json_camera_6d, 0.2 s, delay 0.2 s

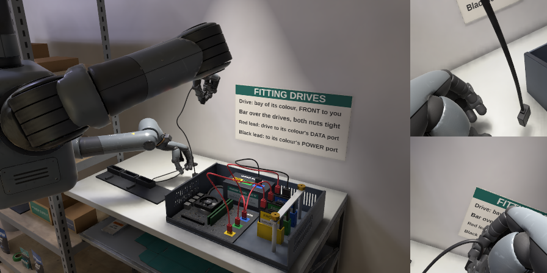R -8 -140 1167, -9 80 60, 71 -37 60, 1, tips 16 36 122, 24 55 125, 6 53 125, -14 42 57. L -80 128 1333, 27 95 14, -62 29 -73, 26, tips 17 -26 124, 25 -68 124, 6 -68 125, -13 -40 67. Base. Camera 636, -3 -94 -34
{"right": {"position": [-0.008, -0.140, 1.167], "rotation": [-0.701, -0.476, 0.531, 0.708, -0.374, 0.599], "gripper": 0.001, "thumb": [0.016, 0.036, 0.122], "index": [0.024, 0.055, 0.125], "middle": [0.006, 0.053, 0.125], "ring": [-0.014, 0.042, 0.057]}, "left": {"position": [-0.080, 0.128, 1.333], "rotation": [0.739, -0.113, -0.664, -0.616, 0.287, -0.734], "gripper": 0.026, "thumb": [0.017, -0.026, 0.124], "index": [0.025, -0.068, 0.124], "middle": [0.006, -0.068, 0.125], "ring": [-0.013, -0.040, 0.067]}, "base": [0.000, 0.000, 0.000]}

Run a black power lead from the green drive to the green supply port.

{"right": {"position": [-0.008, -0.140, 1.167], "rotation": [-0.701, -0.476, 0.531, 0.708, -0.374, 0.599], "gripper": 0.000, "thumb": [0.024, 0.079, 0.096], "index": [0.022, 0.029, 0.110], "middle": [0.006, 0.029, 0.109], "ring": [-0.013, 0.042, 0.057]}, "left": {"position": [-0.080, 0.128, 1.333], "rotation": [0.739, -0.113, -0.664, -0.616, 0.287, -0.734], "gripper": 0.026, "thumb": [0.017, -0.025, 0.123], "index": [0.025, -0.068, 0.124], "middle": [0.006, -0.068, 0.125], "ring": [-0.013, -0.040, 0.067]}, "base": [0.000, 0.000, 0.000]}
